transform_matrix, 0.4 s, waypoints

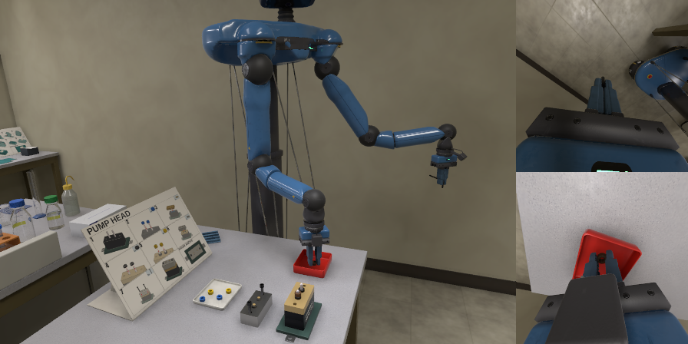R 377 -266 42, 0 0 -100, -60 -80 0, 17. L 520 480 177, 0 0 -100, -55 -84 0, 5. Base. Camera 1031 -1117 659, -71 66 -26, 69 73 -4
right matrix: 0.798 -0.603 -0.001 0.377 -0.603 -0.798 0.003 -0.266 -0.003 -0.002 -1.000 0.042; gripper: 0.017
left matrix: 0.838 -0.546 0.003 0.520 -0.546 -0.838 -0.002 0.480 0.003 0.000 -1.000 0.177; gripper: 0.005
base: 0.000 0.000 0.000

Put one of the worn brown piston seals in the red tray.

right matrix: 0.798 -0.603 0.000 0.377 -0.603 -0.798 -0.006 -0.266 0.004 0.005 -1.000 0.019; gripper: 0.032
left matrix: 0.838 -0.546 0.002 0.520 -0.546 -0.838 -0.002 0.480 0.003 0.000 -1.000 0.177; gripper: 0.000
